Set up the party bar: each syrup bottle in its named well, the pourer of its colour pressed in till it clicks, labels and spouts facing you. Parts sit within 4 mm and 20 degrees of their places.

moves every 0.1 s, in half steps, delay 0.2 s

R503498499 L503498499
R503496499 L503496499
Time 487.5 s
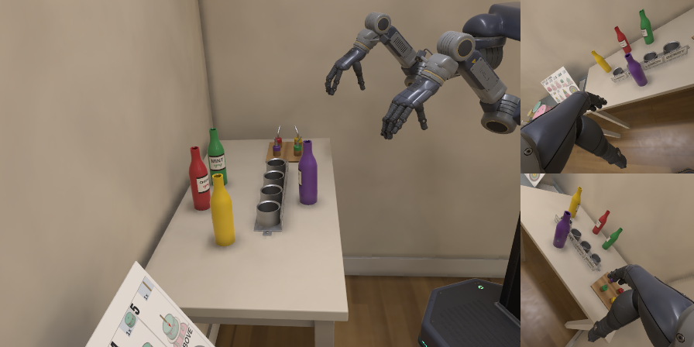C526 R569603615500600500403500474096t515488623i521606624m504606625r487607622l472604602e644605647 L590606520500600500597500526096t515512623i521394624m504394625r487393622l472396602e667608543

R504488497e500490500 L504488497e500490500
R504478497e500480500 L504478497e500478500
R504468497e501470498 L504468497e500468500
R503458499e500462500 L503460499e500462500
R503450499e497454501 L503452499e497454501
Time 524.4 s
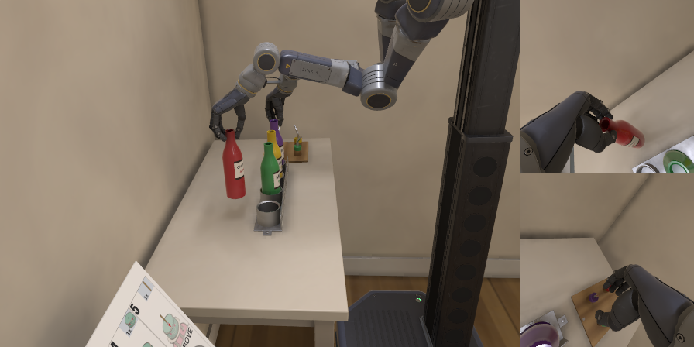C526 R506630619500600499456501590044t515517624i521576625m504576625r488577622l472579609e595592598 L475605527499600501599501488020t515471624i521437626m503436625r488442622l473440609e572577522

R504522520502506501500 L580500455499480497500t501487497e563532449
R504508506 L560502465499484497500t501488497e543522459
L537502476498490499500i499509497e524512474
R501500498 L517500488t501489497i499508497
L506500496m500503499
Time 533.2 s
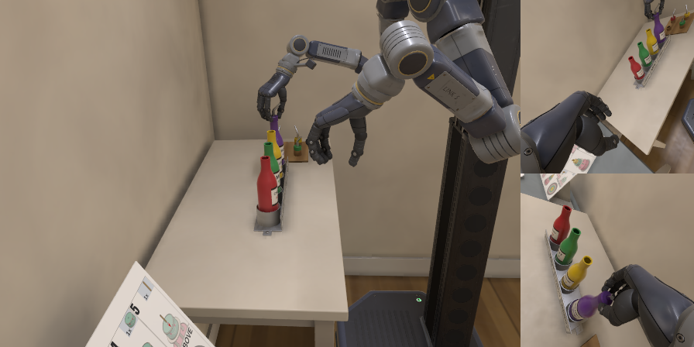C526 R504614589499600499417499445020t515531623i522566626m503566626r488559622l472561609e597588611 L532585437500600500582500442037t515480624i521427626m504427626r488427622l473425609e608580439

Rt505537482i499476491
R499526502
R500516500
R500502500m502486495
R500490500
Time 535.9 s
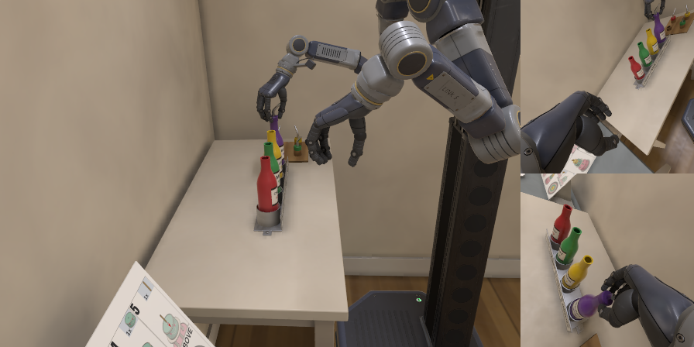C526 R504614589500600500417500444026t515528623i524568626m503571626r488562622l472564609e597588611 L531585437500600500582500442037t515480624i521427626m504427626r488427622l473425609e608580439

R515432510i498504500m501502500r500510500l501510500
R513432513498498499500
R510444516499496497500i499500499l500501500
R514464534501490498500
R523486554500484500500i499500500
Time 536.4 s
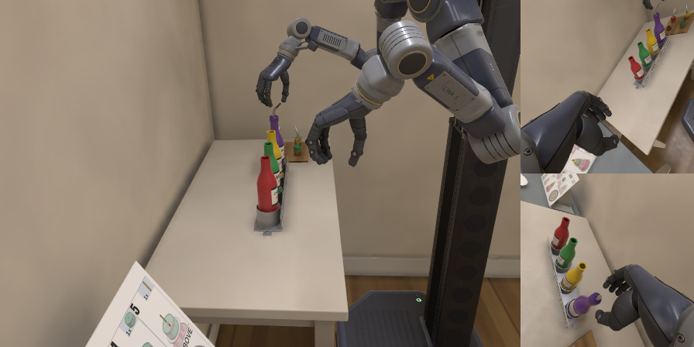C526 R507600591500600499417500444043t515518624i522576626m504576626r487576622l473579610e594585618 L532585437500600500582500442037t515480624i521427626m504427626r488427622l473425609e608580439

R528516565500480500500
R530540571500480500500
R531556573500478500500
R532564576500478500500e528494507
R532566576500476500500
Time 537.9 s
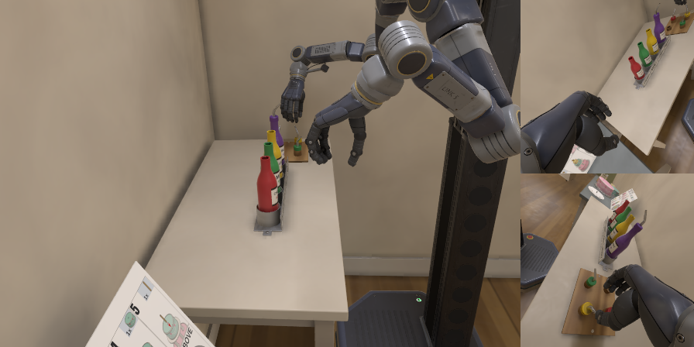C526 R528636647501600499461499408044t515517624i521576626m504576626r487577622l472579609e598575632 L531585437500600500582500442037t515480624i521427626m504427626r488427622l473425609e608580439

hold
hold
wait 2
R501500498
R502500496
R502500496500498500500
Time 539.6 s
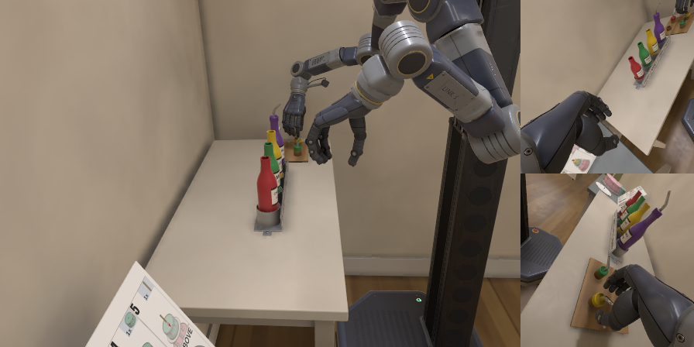C526 R528652647500600500464500407044t515517624i521576626m504576626r487577622l472579609e592575633 L531585437500600499582500442037t515480624i521427626m504427626r488427622l473425609e608580439

R501514498
hold
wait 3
Rt500504501i500495500m500495500r500495500l500497500
Rt500512501i500487500m500487500r500487500l500489500
Rt500512500i500488500l500489500
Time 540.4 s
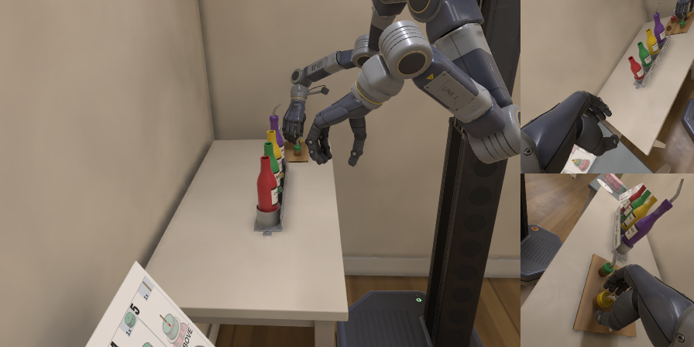C526 R528658647500600500464500407044t515517624i521576626m504576626r487577622l472579609e589575631 L531585437500600500582500442037t515480624i521427626m504427626r488427622l473425609e608580439

Rt500504499i500497499m500498499l500491500
Rt501511497i500494498m500497498r500495500l500494500
Rt502521493i500490496m500494497
R503496499t502525491i499486496m500492497
R502486501t501516495i499490497m500494498
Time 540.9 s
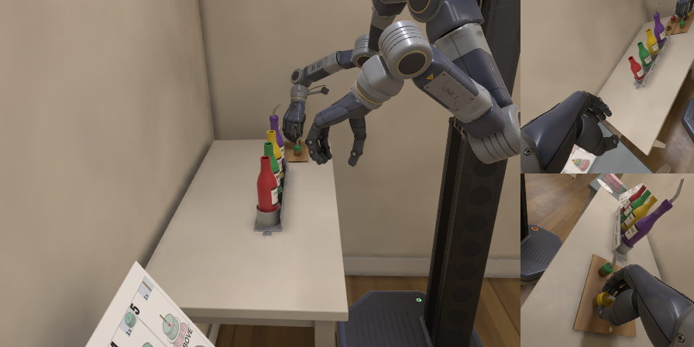C526 R528658647500600500464500407025t515527624i521566625m504567625r487563622l472565610e589575631 L531585437500600500582500442037t515480624i521427626m504427626r488427622l473425609e608580439

R503472499t501514496
R500444496500504500500e531498504
R498424490500506500500e541498503
R495422479500514500500e544508493
R493430465500524500500t501517495i500489497m501493498e544518479
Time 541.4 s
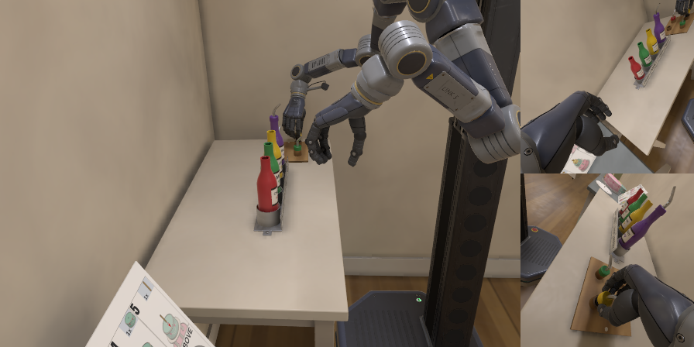C526 R528651646500600500463500407022t515529624i521566625m503567625r487561622l472563610e593575632 L531585437500600499582500442037t515480624i521427626m504427626r488427622l473425609e608580439

R487438454500532500500t502519494i500487497m501492498
R485446450498536499500
R484448447497538501500t502521493i499486496m500491497r500499500l501499500
R484446447499538502500
R484446447500536500500t502523492i498486495
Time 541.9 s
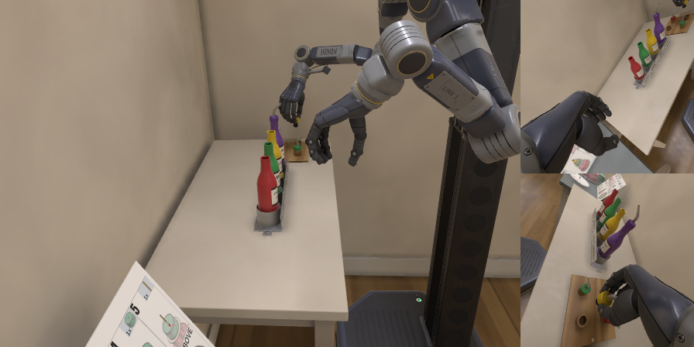C526 R525633637500600500442501418022t515529624i522565625m504567626r487561622l472563610e604580625 L531585437500600499582500442037t515480624i521427626m504427626r488427622l473425609e608580439

R484448447500536500500
R484448447500538500500
R486446448500538500500
R486446448500538500500e484524438
R486448448500538500500e474524431
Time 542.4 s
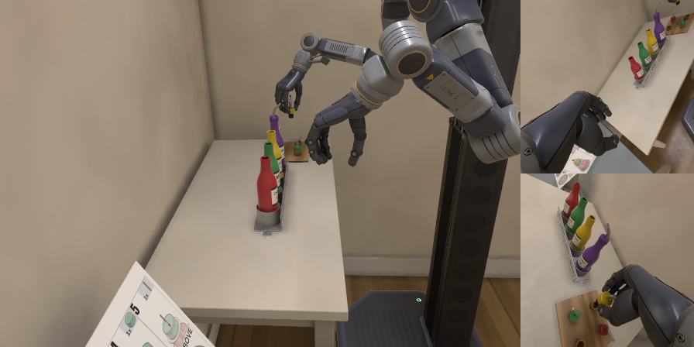C526 R520618623500600500417500444022t515529624i521565625m503566626r487560622l473563610e608587612 L531585437500600500582500442037t515480624i521427626m504427626r488427622l473425609e608580439

R484450447498536499500e478516449
R484448447498536499500e486508475
R486448448500538500500e487502496
R486448448500538500500
R485448450500536500500
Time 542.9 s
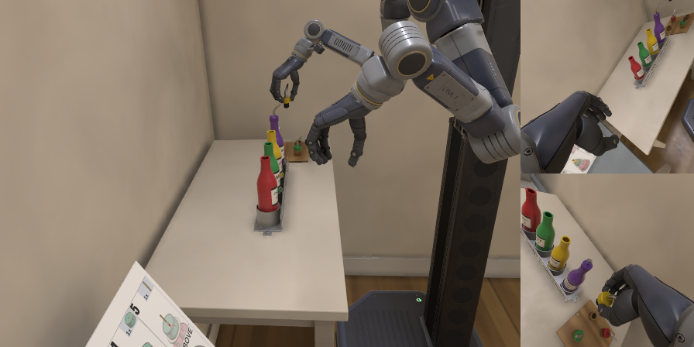C526 R516606610500600500404500472022t515529624i521566625m503566626r487560622l473563610e603592598 L531585437500600500582500442037t515480624i521427626m504427626r488427622l473425609e608580439

R485450450500536500500
R485458450499538502500
R486466448497538501500
R484480447497538501500
R484496447500538500500t502522493m501490497
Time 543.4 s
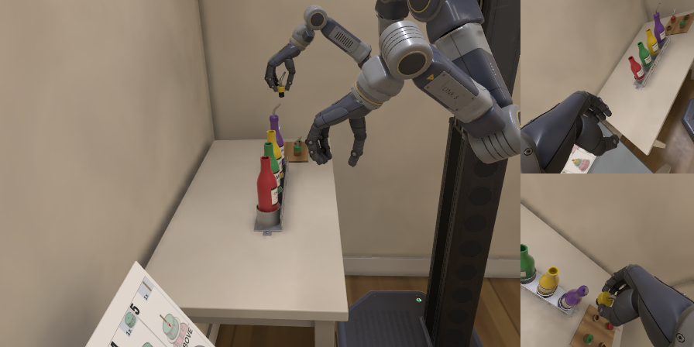C526 R511591594500600501401500511022t515529624i521566625m503566626r487560622l473563610e594590606 L531585437500600500582500442037t515480624i521427626m504427626r488427622l473425609e608580439

R486514448500538500500
R486524448499538502500
R486532448499538502500e454494484
R486536448500536500500
R485538450500536500500 L502498501
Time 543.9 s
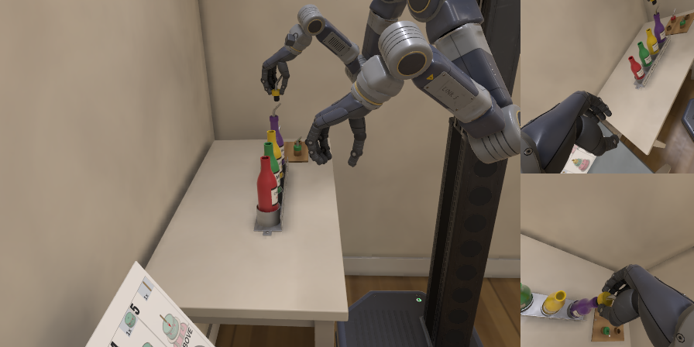C526 R506591580500600500411500545022t515529624i521565625m503566626r487560622l473563610e579587607 L531585437500600500582500442037t515480624i521427626m504427626r488427622l473425609e608580439

R486536451498536499500
R487532458498532499500
R490526466499526502500
R495522479499516502500
R500518491500508500500
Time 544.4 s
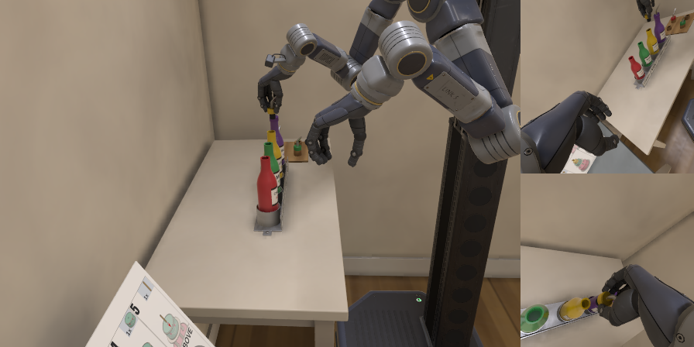C526 R502600567500600500428500570022t515529624i521565625m503566626r487560622l473563610e566585599 L531585437500600500582500442037t515480624i521427626m504427626r488427622l473425609e608580439

R503510499
hold
hold
R502500501
Rt502527490i500483494m501489495
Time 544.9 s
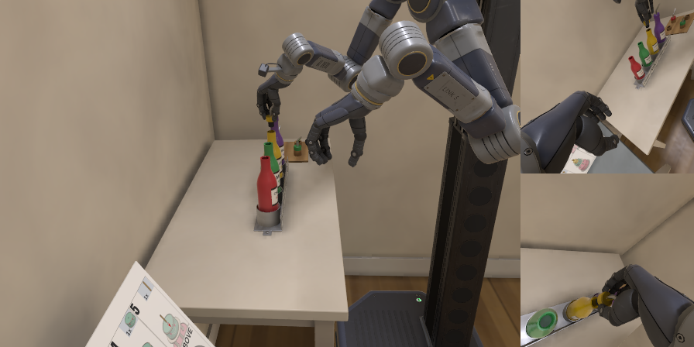C526 R501605563500600500437500577022t515529624i521565625m503566626r487560622l473563610e565585597 L531585437500600500582500442037t515480624i521427626m504427626r488427622l473425609e608580439

R502508501t503536484i499479492m501487494
R502516501497500501500t503537483i499478492m501486494
R503520504t504538483i499477492m501485494r500499500l500498500
R503522504i499476491
R502526501m502484493
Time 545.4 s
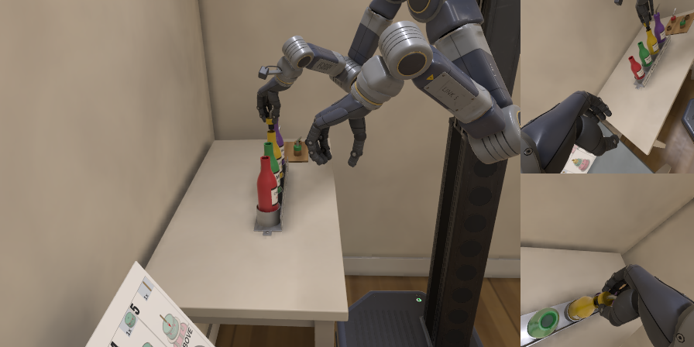C526 R500608563500600499436500577021t514530624i521565625m503566625r487560622l473562610e566585597 L531585437500600500582500442037t515480624i521427626m504427626r488427622l473425609e608580439

R502528501t505536484i499477491
R502530501t504535485i500478492m502485494e510502503
R504530502t504534486i500479492
R504530500t504533486m501486494
R504536500t505534485i500481493m500488496
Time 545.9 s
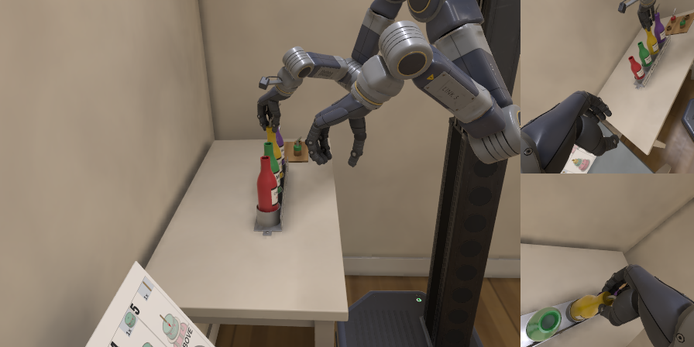C526 R500614563499600500437500577021t514529624i520565625m504566625r487559622l473561610e569587597 L531585437500600500582500442037t515480624i521427626m504427626r488427622l473425609e608580439

R504536500t506536484i500480493
Rt506538482i499479492m501487496
R502526501t506538482i498478492
R502518501
R501504503
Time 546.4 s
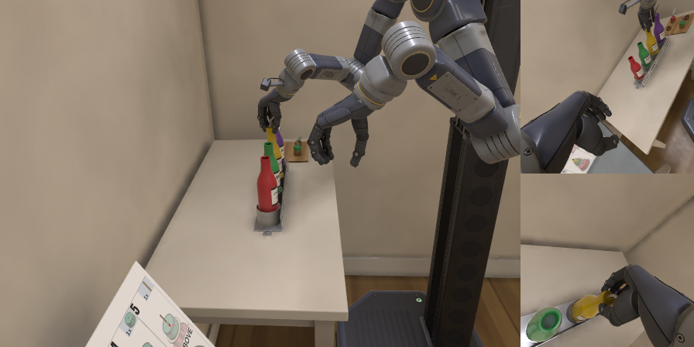C526 R500615563497600500437499577020t514531623i522564625m503567625r487559622l473561610e570587597 L532585437500600500582500442037t515480624i521427626m504427626r488427622l473425609e608580439

R502490501
R502484501
R504480502
Rt505534484i498478492
Rt505533485i498479492
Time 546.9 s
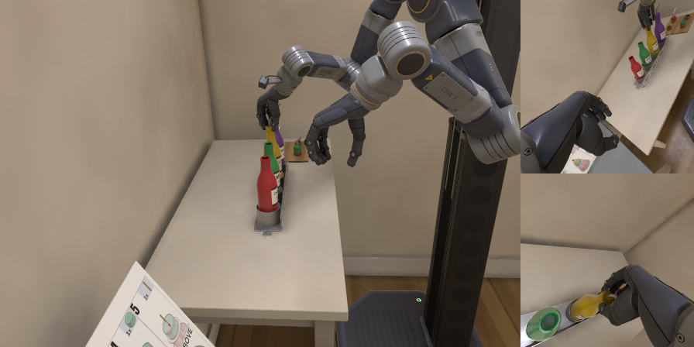C526 R500613563500600500436500577020t514531623i522566626m504568626r488559622l473561610e569587597 L531586437500600500582500442037t515480624i521427626m504427626r488427622l473425609e608580439

R504496502t505532486m501486495
hold
Rt504531487i498480493
hold
R502500501
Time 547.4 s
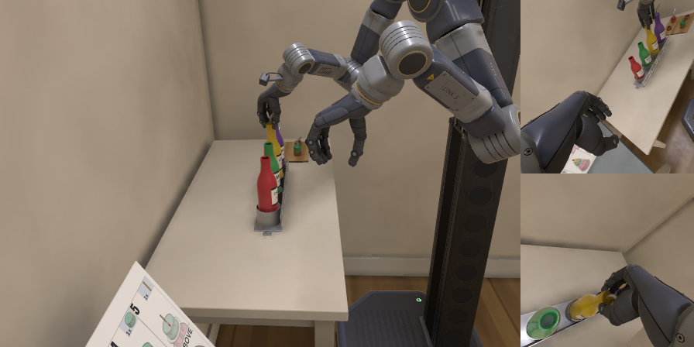C526 R500612563500600499436500577020t514531624i522565626m504568626r488559622l473561610e568587597 L531585437500600500582500442037t515480624i521427626m504427626r488427622l473425609e608580439

hold
hold
Rt504530487i497481493m501487495
hold
hold
Rt504532486i499480493
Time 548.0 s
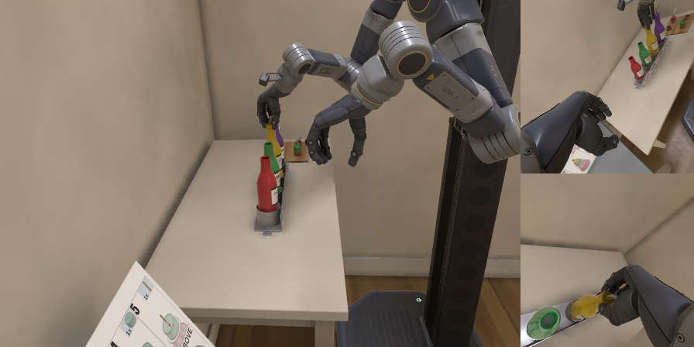C526 R500612563500600499436500577021t514531624i522565626m504568626r488559622l473561610e568586597 L531585437500600500582500442037t515480624i521427626m504427626r488427622l473425609e608580439

Rt505533485i499479492m501486495
R504504502
R503512504
R503514504
R503514504
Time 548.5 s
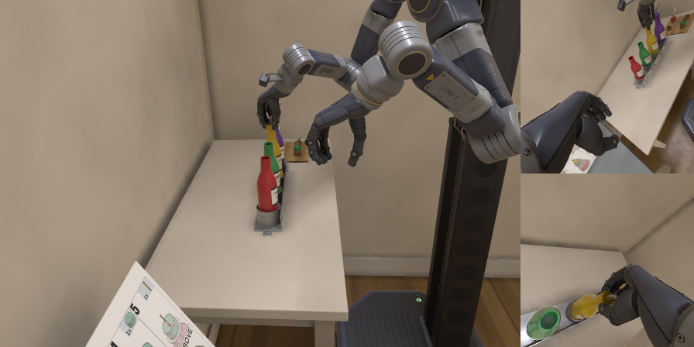C526 R500613563500600499436500577020t514531624i522565626m504567626r487559622l473561610e569587597 L531585437500600500582500442037t515480624i521427626m504427626r488427622l473425609e608580439

hold
R504504502
hold
hold
Rt502519494i499489497m500492498
R501502503t500502500i500499500m500499500
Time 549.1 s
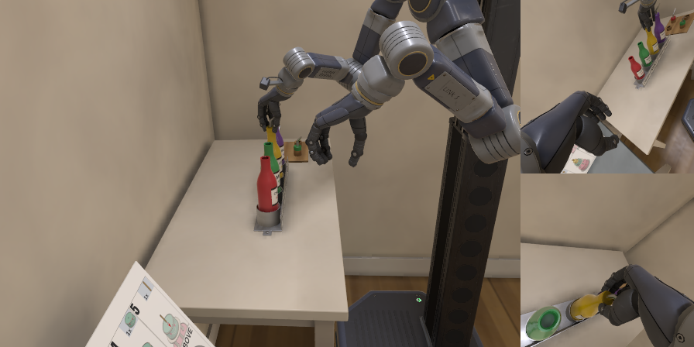C526 R500615563499600499436500577020t514531624i522565626m504567626r487559622l473561610e570587596 L531585437500600500582500442037t515480624i521427626m504427626r488427622l473425609e608580439

Rt500499500i500501500m500501500r500502500l500502500
R504500502t500498500i500503500m500503500r500503500l500503500
R504490502t500497500i500504500m500504500r500504500l500504500
R504474500t501492500i500507500m501507500r500510500l500509500
R507446495t501489500i499508500m501508500r500511500l499515500e467486504
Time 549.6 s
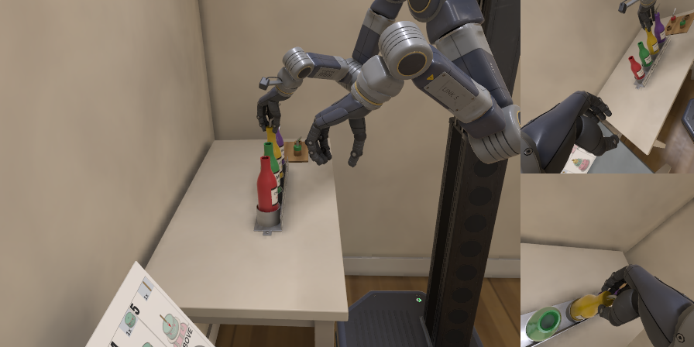C526 R500615563500600499436500577025t514528624i522567626m503569626r487561622l473562610e570587596 L531585437500600500582500442037t515480624i521427626m504427626r488427622l473425609e608580439

R512426490t501492500m500504499r500512500l500512500e462486490
R511432496l500507499e497506456
R510452507t500499500e528520434
R510464516501498498500l500501500e533520434
R515472532501496498500e537518453
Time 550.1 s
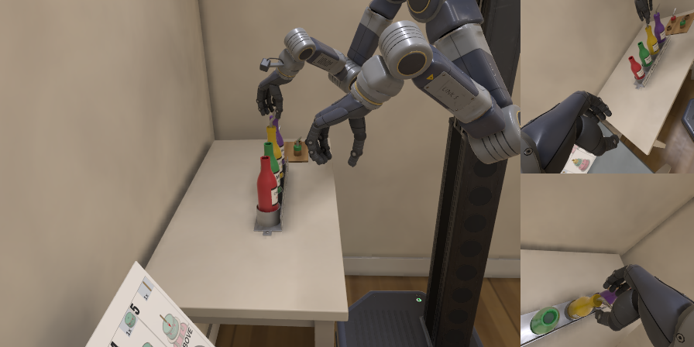C526 R502601562499600499436500577044t515517624i522576626m504577625r487576622l472578609e566586593 L531585437500600500582500442037t515480624i521427626m504427626r488427622l473425609e608580439

R524484554502494501500e545518486
R532494579502492501500e559518511
R540502596500492500500
R544516600500490500500
R544534596500490500500
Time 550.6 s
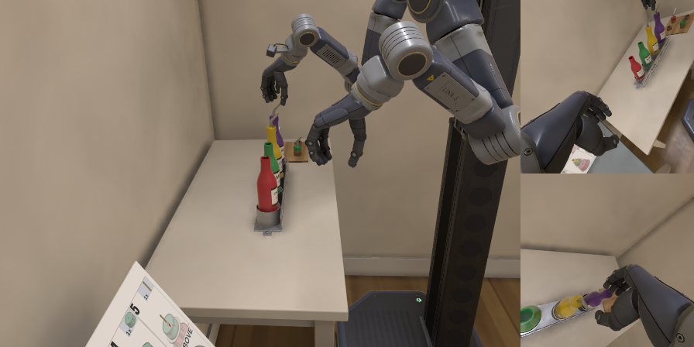C526 R506595573500600500433500574044t515517624i522576626m504577625r487577622l472579609e578591584 L531585437500600500582500442037t515480624i521427626m504427626r488427622l473425609e608580439

R540554587500490500500
R533570577502492501500
R532578570502492501500
R531582569500492500500
R531584569500492500500
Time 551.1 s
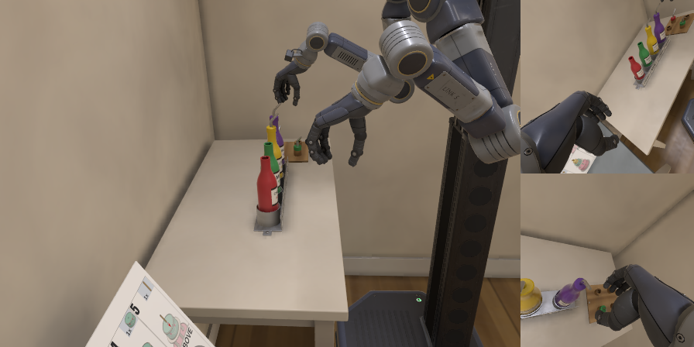C526 R517606598501600500426501568044t515517624i522576626m504577625r487577622l472579609e604594582 L531585437500600500582500442037t515480624i521427626m504427626r488427622l473425609e608580439

R531584569501492503500
R530580566501494503500
R528574561500494500500
R522560549500494500500
R514540534
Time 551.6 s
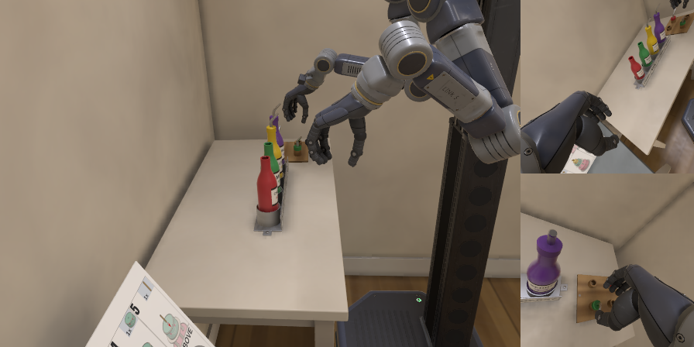C526 R525628616500600500422500562044t515517624i522576626m504577625r487577622l472579609e617591573 L531585437500600500582500442037t515480624i521427626m504427626r488427622l473425609e608580439

R509522518
R504508506
hold
R502498501
hold
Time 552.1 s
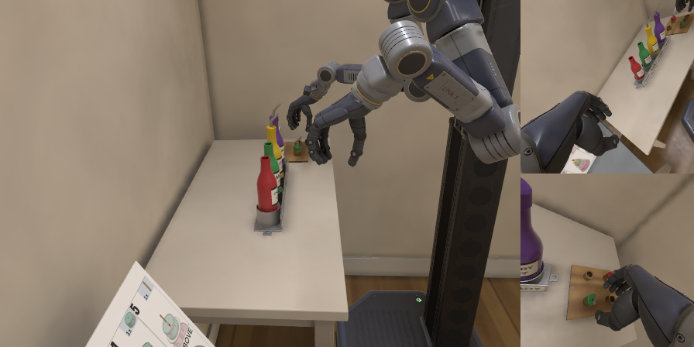C526 R528638624501600500420501560044t515517624i522576626m504577625r487577622l472579609e617591572 L531585437500600500582500442037t515480624i521427626m504427626r488427622l473425609e608580439

R502506501
R500516500
R497532501
R496552504
R492560507
R488560510
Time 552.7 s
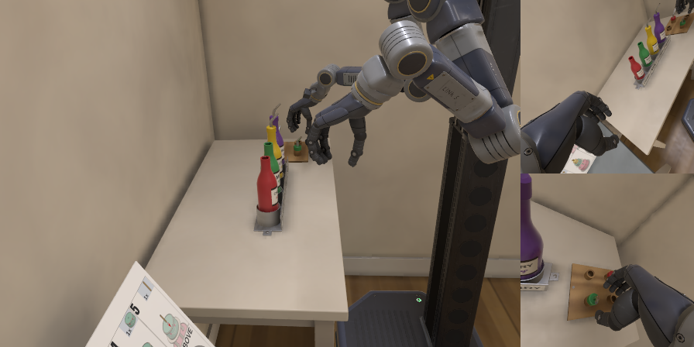C526 R528642624501600500420501560044t515517624i522576626m504577625r487577622l472579609e617591572 L531585437500600500582500442037t515480624i521427626m504427626r488427622l473425609e608580439

R491552509
R495538506501500503500
R501522503
hold
hold
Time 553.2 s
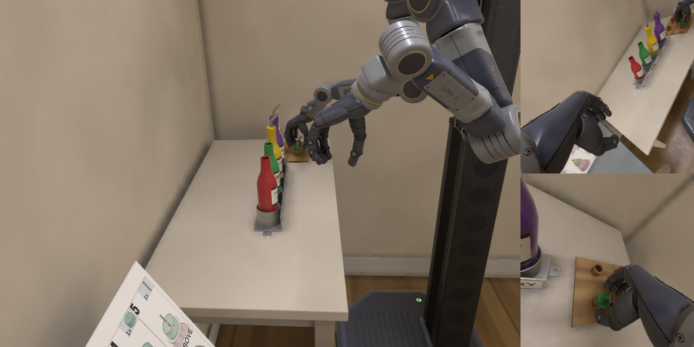C526 R525656626500600500420500560044t515517624i522576626m504577625r487577622l472579609e614592574 L531585437500600500582500442037t515480624i521427626m504427626r488427622l473425609e608580439

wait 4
R501500503
hold
hold
hold
Rt500508500i499490499m500492500r500491500l500493500
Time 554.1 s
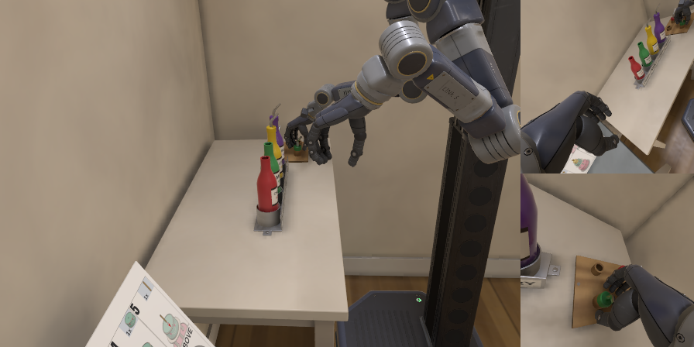C526 R525658626500600500420500560044t515517624i522576626m504577625r487577622l472579609e613592574 L531585437500600500582500442037t515480624i521427626m504427626r488427622l473425609e608580439

Rt500512500i499487499m500489500r500487500l500489500
Rt500511500i500489500m500488500r500492499l500489500
Rt500503500i500496500m500495500r500495499l500495500
Rt500499500i500499500m500501500r500495500l500495500
Rt501510497i500495498m501499499r500496500
Rt502520494i500491497m501496498
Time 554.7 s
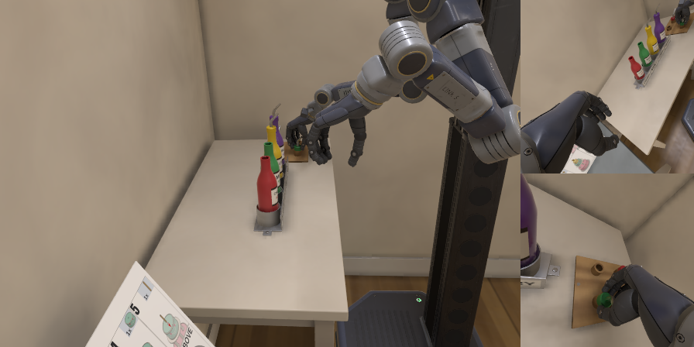C526 R525657626500600500420500560025t515526625i521566626m504566626r487565621l472567610e613592574 L531585437500600500582500442037t515480624i521427626m504427626r488427622l473425609e608580439

Rt502518495
R502492501i499490497m500494498r500499500l500499500
R502480501t501515496
R503462499
R501438498500498500500
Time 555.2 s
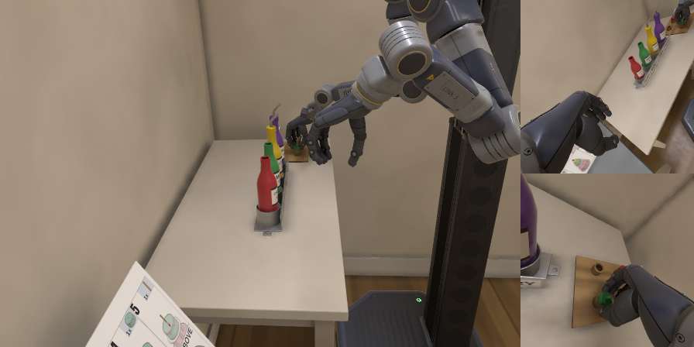C526 R525657626500600500420500560022t515528624i521566625m504567625r487561621l472563609e614592574 L531585437500600500582500442037t515480624i521427626m504427626r488427622l473425609e608580439

R497418487498496499500
R493408474498492499500
R488408461500488500500t502517495i500489497
R486410451500486500500t502519494i499488496m500494498
R485412445500486500500t502521493i499486496m500493498
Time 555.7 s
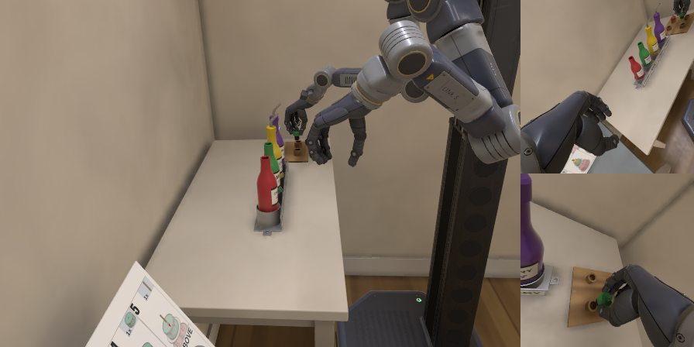C526 R524639623500600500418500557022t515528624i521565625m504566625r487561621l472563609e615591573 L531585437500600500582500442037t515480624i521427626m504427626r488427622l473425609e608580439

R485412445500486500500t502522493
R484414447498486499500t502523493i499485496m501492498r500499500l500499500
R484414447498484499500m501492497
R483414445500484500500
R483416445500484500500
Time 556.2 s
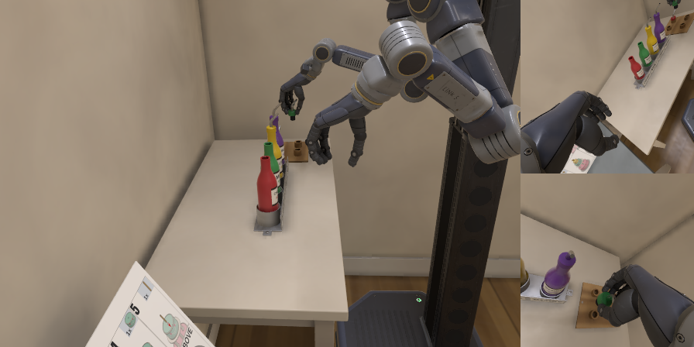C526 R520615609500600500411500546022t515529624i521565626m504566625r487560621l472563609e613592577 L531585437500600500582500442037t515480624i521427626m504427626r488427622l473425609e608580439

R483422440498484499500
R479430429498482499500
R476446419500478500500
R475464412500474500500
R473482406498474499500t502519494i500486496
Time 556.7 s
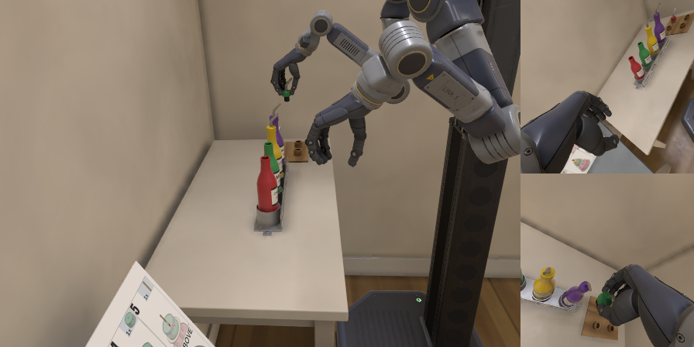C526 R514593592500600500405500532022t515529624i521565626m504566625r487560621l472562609e597594583 L531585437500600500582500442037t515480624i521427626m504427626r488427622l473425609e608580439

R473494402498474499500t501516495i500487496m501493498
R473506402500474500500t501515496i500488497
R473518406500474500500t501516495i499488496
R474530409497474501500
R476544414497476501500t502519494i499488496
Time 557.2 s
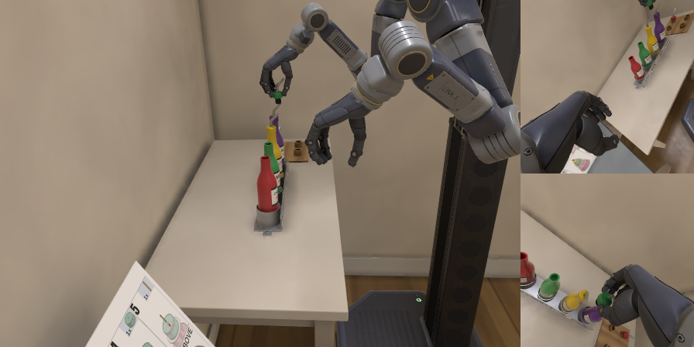C526 R507589566501600501400501508022t515528624i522565626m504566626r487560621l472562609e583592584 L531585437500600500582500442037t515480624i521427626m504427626r488427622l473425609e608580439

R478552422499478502500t502522493i499487496m500493497
R481550435499482502500t503524492i499486495m500492497
R487540454497488501500
R495530475497492501500
R500520491t502520494i499487496m500493497
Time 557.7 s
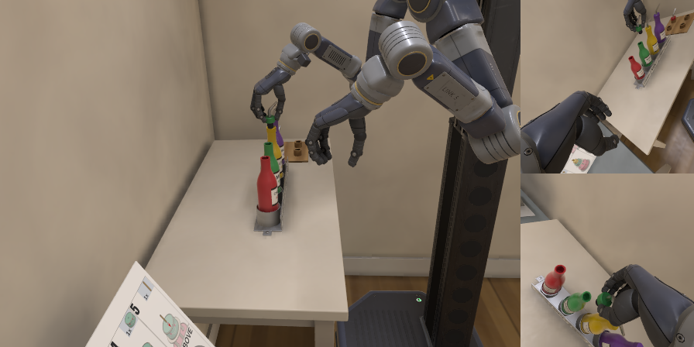C526 R500601543501600501401501486022t515528624i521565625m504566625r487560621l472562609e579592583 L531585437500600500582500442037t515480624i521427626m504427626r488427622l473425609e608580439

Rt501515496i499489497m500494498
hold
hold
hold
hold
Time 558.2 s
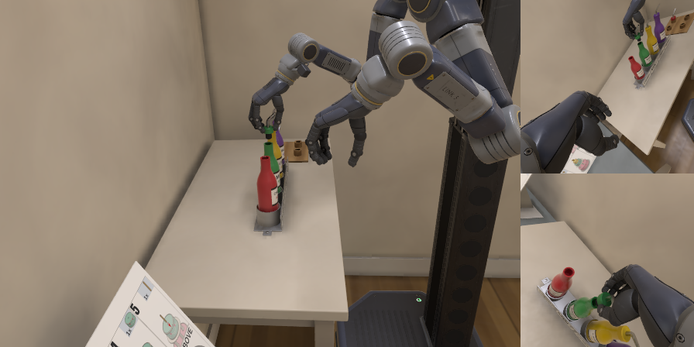C526 R499605539500600500401500483022t515528624i521565625m503565625r487560621l472562609e580592583 L531585437500600500582500442037t515480624i521427626m504427626r488427622l473425609e608580439

R501498503
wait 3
R504508502t502524492i499485495m501492497
R504518502501500503500t503527490i499484494
R502522501t503529489i499482494m501490496r500498500l500498500
R502522501
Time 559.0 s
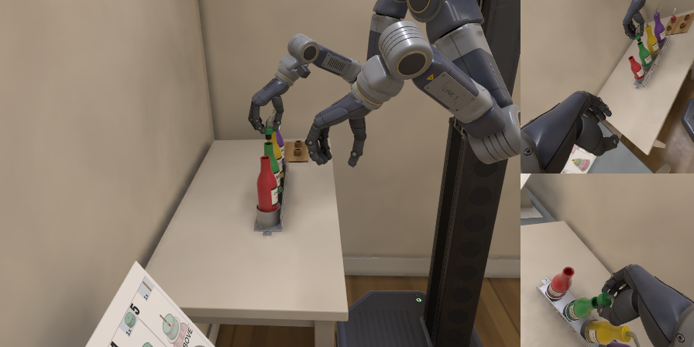C526 R498606539500600500401500483021t515528624i521565625m504565625r487560621l472562609e581592583 L531585437500600500582500442037t515480624i521427626m504427626r488427622l473425609e608580439

R502524501
R504530502
R504532502
R503532504
R504534504t503530489i499480493m501489496
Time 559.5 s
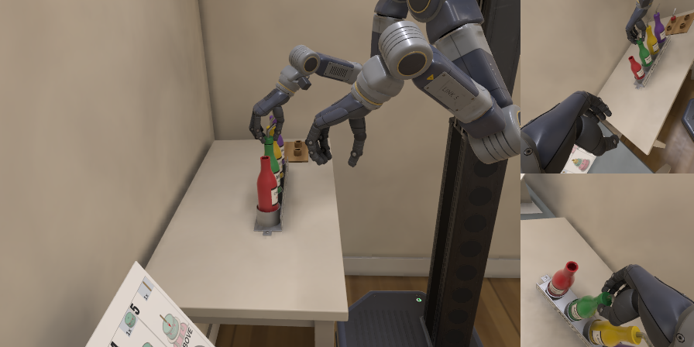C526 R498613539499600500401500483021t515529624i521565626m504566625r487558621l472560609e585593583 L531585437500600500582500442037t515480624i521427626m504427626r488427622l473425609e608580439

R504540504t504534485
Rt504538482i499478491m501488496
Rt505539481i498477491m501487496
R503530504
R503522504
